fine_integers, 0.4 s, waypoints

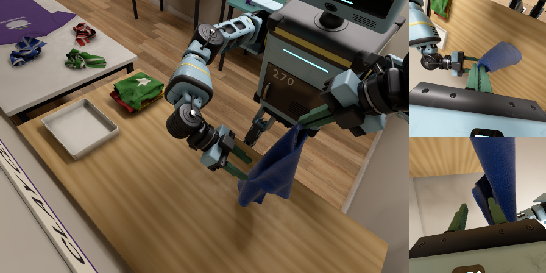R 545 89 339, -35 79 -50, -92 -40 1, 45. L 467 146 516, 4 -51 -86, -24 83 -50, 3. Base. Camera 874 183 844, -50 -37 -78, -68 72 10
54478,8923,33936,-19441,12792,11340,4505,46666,14618,51588,3840,-29771,8162,317,0,0,0

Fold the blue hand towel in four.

54299,9401,33638,-19441,12792,11339,4205,46672,14633,51592,3852,-29766,8193,543,7,11,2
